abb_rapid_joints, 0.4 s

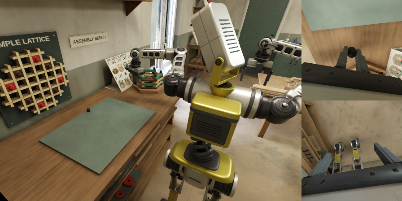R joints 129 39 -99 104 -57 97 -115, 378 -142 295, 0 0 -100, 0 -100 0, 110. L joints 106 9 86 104 74 88 49, 233 562 173, 0 0 -100, 31 95 -1, 21. Torso joints 402. Base. Camera -659 -21 632, 77 40 -49, 47 -88 3
T_ROB_R: MoveAbsJ [128.6,38.6,-99.4,104.2,-57.3,97.4,-114.8], vmax, fine, tool0;
T_ROB_R: g_MoveTo 110.0;
T_ROB_L: MoveAbsJ [106.1,9.4,85.8,103.6,74.0,87.9,48.8], vmax, fine, tool0;
T_ROB_L: g_MoveTo 20.5;
Set_torso [401.9];
Set_base [0.0,0.0,0.0];

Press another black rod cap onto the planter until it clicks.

T_ROB_L: MoveAbsJ [105.0,11.8,87.0,78.0,75.5,93.2,71.0], vmax, fine, tool0;
T_ROB_L: g_MoveTo 12.7;
Set_base [-0.2,0.0,0.0];
